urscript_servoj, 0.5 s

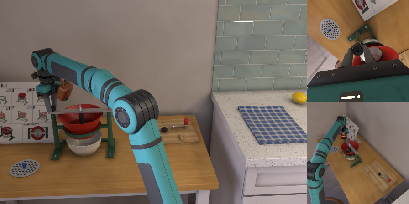R joints -33 18 72 0 90 157, 711 427 232, 0 0 -100, 83 -56 0, 30. Camera -683 284 902, 88 -20 -44, -23 -97 0
servoj([-0.5830, 0.3130, 1.2521, -0.0042, 1.5731, 2.7441])
rq_move(185)

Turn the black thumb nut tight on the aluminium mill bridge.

servoj([-0.5825, 0.3126, 1.2531, -0.0038, 1.5728, 1.7880])
rq_move(150)
